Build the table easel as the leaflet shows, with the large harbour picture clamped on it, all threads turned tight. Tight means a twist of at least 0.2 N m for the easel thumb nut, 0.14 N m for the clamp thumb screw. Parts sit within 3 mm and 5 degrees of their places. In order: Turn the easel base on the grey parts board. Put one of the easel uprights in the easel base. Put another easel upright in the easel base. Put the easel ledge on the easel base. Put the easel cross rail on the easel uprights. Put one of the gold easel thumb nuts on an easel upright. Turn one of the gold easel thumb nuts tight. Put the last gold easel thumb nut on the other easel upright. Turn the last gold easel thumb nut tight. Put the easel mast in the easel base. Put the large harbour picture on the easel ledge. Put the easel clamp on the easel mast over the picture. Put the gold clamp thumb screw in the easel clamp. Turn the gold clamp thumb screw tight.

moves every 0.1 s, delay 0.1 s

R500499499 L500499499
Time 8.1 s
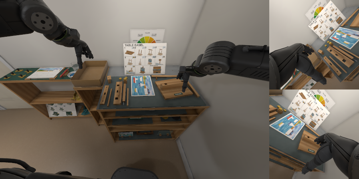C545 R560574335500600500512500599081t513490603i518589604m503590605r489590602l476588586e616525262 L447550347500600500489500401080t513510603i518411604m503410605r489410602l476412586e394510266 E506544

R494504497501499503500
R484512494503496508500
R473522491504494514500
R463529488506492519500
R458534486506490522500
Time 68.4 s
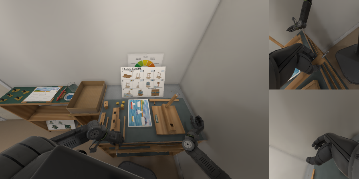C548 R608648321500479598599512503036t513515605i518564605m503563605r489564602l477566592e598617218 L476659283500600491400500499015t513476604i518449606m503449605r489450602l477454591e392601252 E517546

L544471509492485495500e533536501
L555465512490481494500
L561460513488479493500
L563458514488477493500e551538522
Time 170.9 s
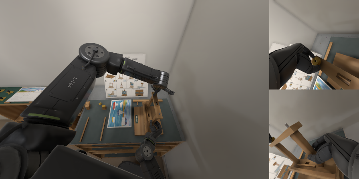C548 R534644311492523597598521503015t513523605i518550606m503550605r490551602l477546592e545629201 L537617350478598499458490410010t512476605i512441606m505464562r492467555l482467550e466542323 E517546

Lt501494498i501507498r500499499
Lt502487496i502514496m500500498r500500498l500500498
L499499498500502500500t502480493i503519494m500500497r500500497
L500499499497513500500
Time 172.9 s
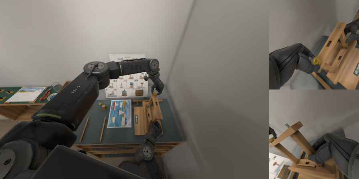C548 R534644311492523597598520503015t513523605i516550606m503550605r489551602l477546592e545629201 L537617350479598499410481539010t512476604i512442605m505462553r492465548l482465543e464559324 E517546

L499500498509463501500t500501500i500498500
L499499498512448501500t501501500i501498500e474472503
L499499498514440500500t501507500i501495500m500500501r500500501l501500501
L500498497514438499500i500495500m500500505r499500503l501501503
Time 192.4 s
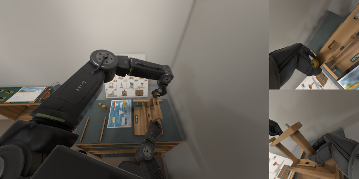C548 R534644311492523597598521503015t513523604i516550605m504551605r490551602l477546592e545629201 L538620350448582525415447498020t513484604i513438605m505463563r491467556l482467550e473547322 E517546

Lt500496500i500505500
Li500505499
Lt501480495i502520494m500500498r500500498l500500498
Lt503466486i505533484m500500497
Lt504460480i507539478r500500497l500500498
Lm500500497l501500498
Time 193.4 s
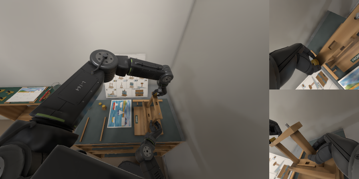C548 R533644311492523597598521503015t513523604i516550605m504551605r490551602l477546592e545629201 L538619350449582525415448498013t515478604i513442605m505463557r492466551l483467546e473547322 E517546

Lt502462480m500500498r500500498l500500498
Lm500500498r500500498
Lm500500498r500499498l500499499
Lm500499498l500499499
hold
Lr500499499l500499499
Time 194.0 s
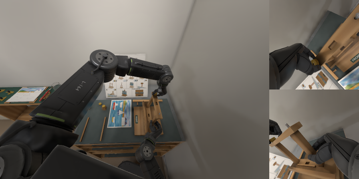C548 R534644311492523597598521503015t513523604i516550605m504551605r490551602l477546592e545629201 L538619350449582525415448498013t515478604i512442605m505462553r491464547l482465543e473547322 E517546

Lt502462480i508540477
hold
Lr499499499
hold
hold
Lt502462480
Lt501462480
hold
hold
Li508540477
hold
Rt503523492i501486495r500498500
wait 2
Ri498487495r500497499
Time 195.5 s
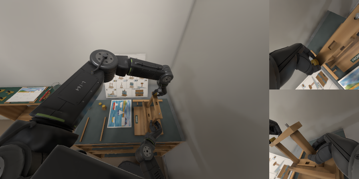C548 R533644311492523597598521503015t513523604i519550606m504551605r490551602l477546592e545629201 L538619350449582525415448498013t514478604i512442605m505462553r491464547l482465543e473547322 E517546

hold
Lt501462480
hold
hold
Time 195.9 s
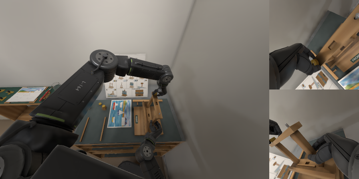C548 R533644312492523597598520503015t513523604i517550606m504551605r489551602l477546592e545629201 L538619350449582525415448498014t513479604i513441605m505462553r491464547l482465543e473547322 E517546

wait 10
Lt501462480
hold
hold
hold
hold
hold
hold
hold
Lt501462480
hold
hold
hold
hold
hold
Lt499473489i505529488
Lt499493499i501507499
Lt500501500i500499500
L500498499500500500500t500499500
L501492499502501499500t500500499
L502485498505502498500i500499500
L502484496510504496500t499506499i500495500m500500501r500501501l500500501e493481499
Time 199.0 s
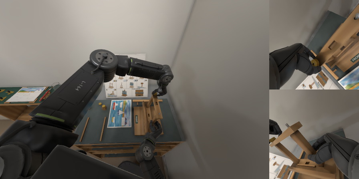C548 R534644311492523597598520503015t513523604i517550606m504551605r489551602l477546592e545629201 L539618350450582527415448498017t514481604i512439605m505462553r491464547l482465543e473546322 E517546

L501488494515506494500t499511500i500489500m500501505l501502502
L499494493519507493500t499509500i500492500m500500505r500501505l500502504
L498497493520508492500t500504500i501498500m500500505r500501504l500501503e486488501
L497498493521509492500i500502500m500500505e483498503
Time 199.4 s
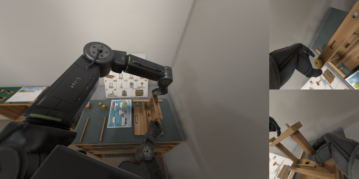C548 R534644311492523597598520503015t513523604i517550606m504551605r489551602l477546592e545629201 L539615349457579545411455495030t512490604i512430605m505463558r491466551l482467546e469540322 E517546

L497498492521509491500i500502500r500501503l501500501e483503504
L498498492522509491500t500500501l501500501
L498498492522509491500m500500501l500500501
L499499493522509491500r500500502l500500501
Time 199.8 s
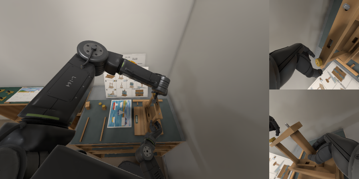C548 R534644311492523597598520503015t513523604i517550606m504551605r489551602l477546592e545629201 L539614348470570565407465494029t513490605i512432605m505463562r491467554l482467547e464541323 E517546

L499499493522509491500t500499500l500500501
L499499494521509492500l500500501
L498499495519508493500l500500501
Rt502522493i500486495m499495498r500496499 L498503497514506494500l501500501
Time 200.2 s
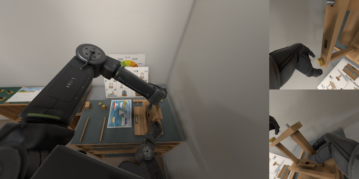C548 R534644312492523597598520503015t513523604i517550606m504551605r489551602l477546592e545629201 L539614347482555582403474496028t513489605i512432605m505463562r491467555l482467549e461544324 E517546

L497507501509504496500l501500501
L497511504
L496512506l500500501e498508501
L497510505e501504500
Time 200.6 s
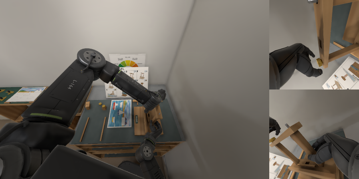C548 R534644312492523597598521503015t512523605i518550606m502551605r489551602l477546592e545629201 L538616348487549586403478498028t513489605i512432605m505463562r491467555l482467550e460548325 E517546

Le501502500
hold
hold
hold
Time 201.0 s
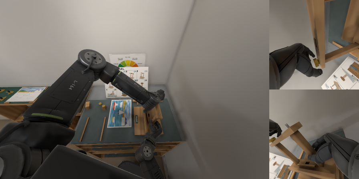C548 R534644311492523597598521503015t512523605i518550606m502551605r489551602l477546592e545629201 L538618349487549586403478498028t513489605i512432605m505463562r491467555l482467550e460548325 E517546

hold
Lt500495500i500505500
hold
Lt500495500i500505500
Lt500496500i500505500
Lt500496500i500505500
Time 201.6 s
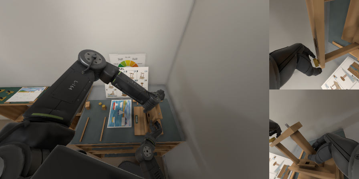C548 R534644312492523597598521503015t512523605i518550606m502551605r489551602l477546592e545629201 L538618349487549586403478498021t513484605i512437605m505463562r491467555l482467550e460548325 E517546

Lt500496500i500505500
Lt500496500i500505500
Lt500496500i500505500
Lt499495500i500505500
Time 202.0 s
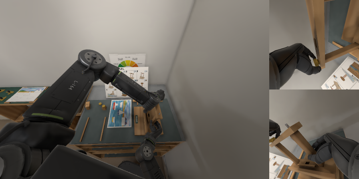C548 R534644311492523597598521503015t512523605i518550606m502551605r489551602l477546592e545629201 L538618349487549586403478498014t513480605i513442605m505463562r491467555l482467550e460548325 E517546

Lt500493498i501508498
Lt502477492i504523491m500500498r500499498l500500498
Lt504464482i507535481m500500497r500500497
Lt505460478i507537477l501500498
Lt504466484i506533483m500500497r500500498l501499498
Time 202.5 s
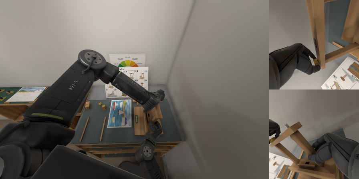C548 R534644312492523597598521503015t512523605i518550606m502551605r489551602l477546592e545629201 L538618349487549586403478498009t513476604i513445605m505463558r492466552l482466547e460548325 E517546

Lt502475490i504526489r500500498
Lt502482494i503520493m500500497r500500498l500500498
Lr500500498l500500498
Lm500500498r500500498
Lm500500498r500499498l500499498
L499499500500504500500
Rt502523492r501495498 L498499500498511500500m500500498r500499498l500499498
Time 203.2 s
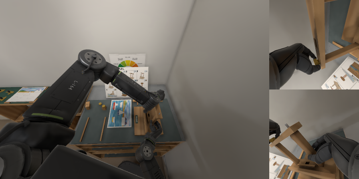C548 R534644312492523597598521503015t512523605i518550606m502551605r489551602l477546592e545629201 L538618349488549586403478499010t514477604i514445605m505463555r492466549l482466544e460548325 E517546

L497499500497517500500
L496499500495521500500t502477491i503524490m500499498r500499499
L496499500495523500500t502473489i504528487m500499499
L496498500495524500500t503470486i506532484r500499499
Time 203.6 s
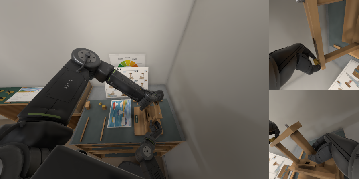C548 R534644312492523597598520503015t512523605i518550606m502551605r489550602l477546592e545629202 L538618349504553585404478518010t514476604i512445605m505462553r492465547l482465543e453546325 E517546

L497499500494524499500t503467484i507535481
L497499500494524499500t503464481i508538478
L497499501494524499500t504463480i509539476
L497499501495524500500
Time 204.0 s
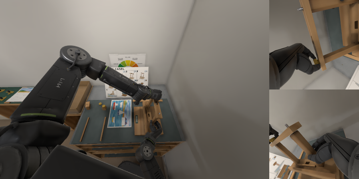C548 R534644312492523597598520503015t512523605i518550606m502551605r489551602l477546592e545629202 L537618349527558577413481545008t515474604i512444605m505462553r492464547l482465543e446544325 E517546

L497499501495524500500i509539475
L498499501495524500500
L498499501495521500500
hold
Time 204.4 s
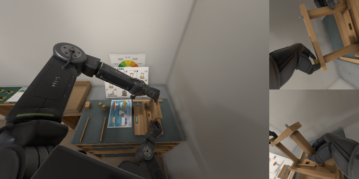C548 R534644312492523597598520503015t512523605i518550606m502551605r489551602l477546592e545629202 L537618349542561567424483563008t515474603i512444605m505462553r492464547l482465543e443542324 E517546

hold
Lt502466481i508537477
hold
hold
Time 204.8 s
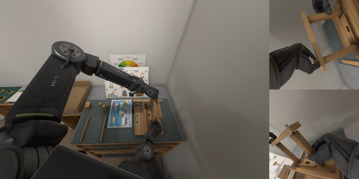C548 R534644312492523597598520503015t513523605i518550606m502551605r489551602l477546592e545629202 L537618349546562563429484568004t516471603i513447604m505462553r492464547l482465543e443541324 E517546

Lt500475488i506529485
Lt500491497i502511497
Lt500501500i500499500
L503500501500499500500t500501500i500499500
L504500500502493500500t500501500i500498500
L504500499503486500500t500501500
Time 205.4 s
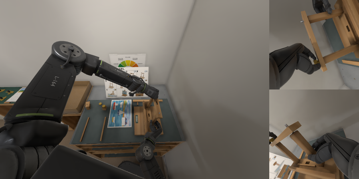C548 R534644312492523597598520503015t513523605i518550606m502551605r489551602l477546592e545629202 L537617349545562564428484567008t516474603i513444605m505462553r492464547l482465543e443541324 E517546

L505500498505481500500t499507500i500495500m500500501r500501501l500500501
L504500498505478500500t497516501i499487500m500501505r500502503
L504500497506477500500t496517501i499485500r500501505l500502504e510507502
L503500496506477500500t498510501i500492501m500500505l500501503
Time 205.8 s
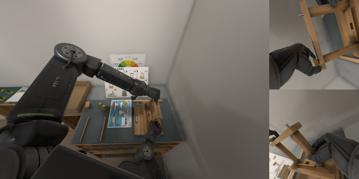C548 R534644311492523597598520503015t513523605i518550606m502551605r489551602l477546592e545629201 L537618349528558576414481547030t513490604i512430605m505463557r492466551l482466545e444543324 E517546

L503500496506477500500t499502500i500500501m500500505r500500502l501501505
L503499497506476500500i500503500r500500503
L503500498505476500500m500500503l501501502
L503500498505476500500l500500501
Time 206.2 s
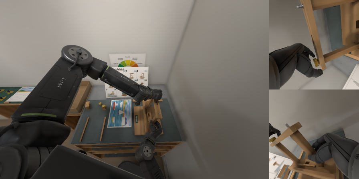C548 R534643312492523597598520503015t513523605i518550606m502551605r489551602l477546592e545629201 L538617349508554584405479522029t513490604i512432605m505463562r492466554l482467549e450545325 E517546

L503500498506477500500m500500501r500500502l500500501
L503500497506478500500
L502499497504484500500
hold
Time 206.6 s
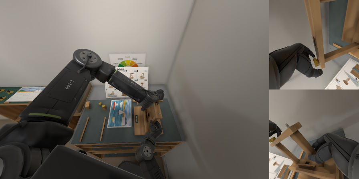C548 R534643312492523597598521503015t513523605i518550606m502551605r489551602l477546592e545629201 L538617349490550586402478502029t513489604i512432605m505463562r492466555l482467550e458549325 E517546

L501499498501496500500
hold
hold
hold
Lt499497500i500503500
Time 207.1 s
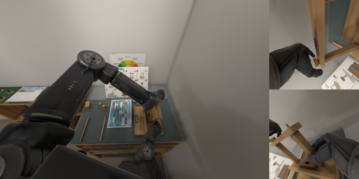C548 R534643312492523597598521503015t513523605i518550606m502551605r489551602l477546592e545629201 L538617349487549586402478498029t513489604i512432605m505463562r492466555l482467550e459549325 E517546

Lt499495500i500505500
L500499500t500495500i500505500
Lt500496500i500505500
Lt500496500i500505500
Li500505500
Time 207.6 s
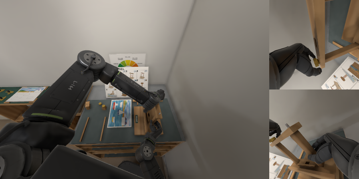C548 R534643312492523597598521503015t513523605i518550606m502551605r489551602l477546592e545629201 L538617349487549586402478498021t513484604i512438605m505463562r492466555l482467550e459549325 E517546

Rt501522492i499486494m501495498r500496499 Lt500496500i500505500
Li500505500
Lt500496500i500505500
Lt500496500i500505500
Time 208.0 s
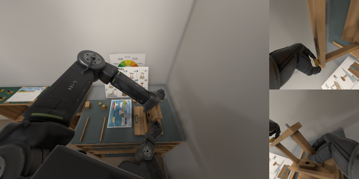C548 R534643312492523597598521503015t512523605i517550606m503551605r489550602l477546592e545629201 L538617349487549586402478498014t513480604i513443605m505463562r492466555l482467550e459549325 E517546

Lt500499500i500502499
Lt501484496i503517494m500500499r500500499l500500499
Lt503469488i506531485m500500497r500500497l500500498
Lt505460479i508538477
Lm500500497l501500498
Lt506460478i508538476m500500497r500500498l501499498
Lr500500498
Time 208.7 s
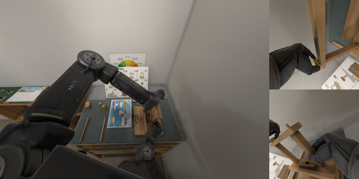C548 R534643311492523597598521503015t512523605i517550605m503551605r489550602l477546592e545629201 L538617349488549586402478498010t512477604i513446605m506463558r492466552l483467547e459549325 E517546

Lm500500497r500500498l500500498
hold
Lt506462479m500500498r500500498l500500498
Lm500500498r500500498
L500500498500501500500
L499499498499506500500e495495500
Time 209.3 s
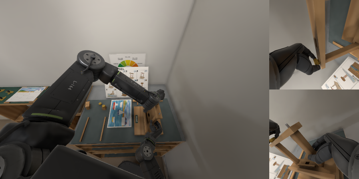C548 R534643311492523597598521503015t512523605i517550605m503551605r489550602l477546592e545629201 L538617349488549586402478499010t512477604i513446605m506463554r492466549l482466544e459549325 E517546

L498499498498512500500m500499498r499499499l500499499
L497499499497517500500
L496499499496519500500
L496499499495521500500
